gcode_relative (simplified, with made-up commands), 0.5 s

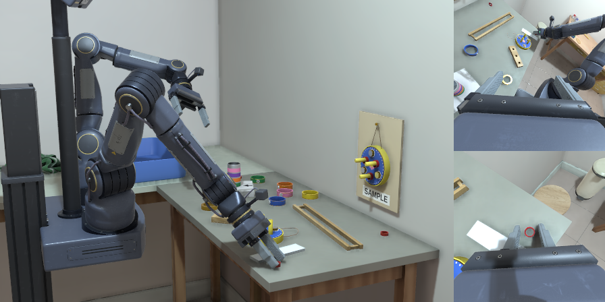R 402 -540 17, 49 -47 -73, -70 -71 0, 38. L 371 37 289, 2 -80 -60, -86 -33 40, 110. Base. Camera -172 -1765 579, 34 92 -21, 94 -35 -1

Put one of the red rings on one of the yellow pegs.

T1 G91 G1 X0.5 Y0.1 Z-0.1 A0.0 B0.1 C-0.5 S18.4
